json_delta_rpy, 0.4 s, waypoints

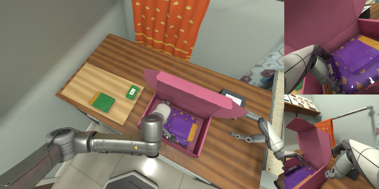R 675 -216 151, 0 77 -64, 88 30 36, 57, tips 13 15 134, 25 88 135, 7 88 135, -11 88 131. L 600 58 47, 2 0 -100, -100 0 -2, 104, tips 9 8 133, 25 -112 135, 6 -112 135, -11 -113 131. Base. Camera 385 38 729, 37 24 -90, 47 -88 -4

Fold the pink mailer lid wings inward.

{"right": {"position": {"x": -49.1, "y": 24.7, "z": -3.2}, "rotation": {"roll": 0.0, "pitch": -0.1, "yaw": 0.2}, "grip": 0.54, "thumb": {"thumb_x": 0.0, "thumb_y": -0.2, "thumb_z": 0.1}, "index": {"index_x": 0.0, "index_y": -0.4, "index_z": 0.0}, "middle": {"middle_x": -0.1, "middle_y": -0.7, "middle_z": 0.4}, "ring": {"ring_x": 0.0, "ring_y": -0.3, "ring_z": 0.1}}, "left": {"position": {"x": -2.0, "y": 0.6, "z": -6.6}, "rotation": {"roll": -0.1, "pitch": 1.4, "yaw": 0.1}, "grip": 0.85, "thumb": {"thumb_x": -0.1, "thumb_y": -2.2, "thumb_z": 0.1}, "index": {"index_x": -0.1, "index_y": 0.1, "index_z": 0.0}, "middle": {"middle_x": 0.9, "middle_y": 6.9, "middle_z": 2.0}, "ring": {"ring_x": 0.1, "ring_y": 0.5, "ring_z": 0.0}}, "base": {"forward": -0.1, "left": -0.1, "turn_left": 0.0}}
